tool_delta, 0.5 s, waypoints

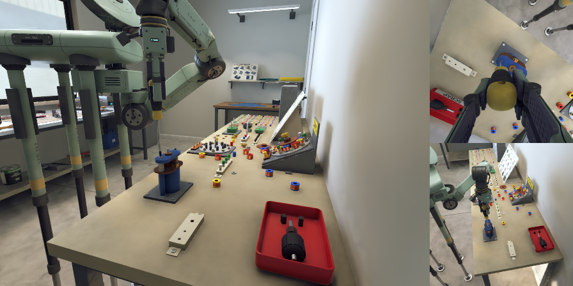R -147 36 614, 0 100 0, -25 0 97, 31. Base. Camera 331, 0 26 97, 100 -1 0

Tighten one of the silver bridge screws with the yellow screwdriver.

R501499500500500373491 B500500500
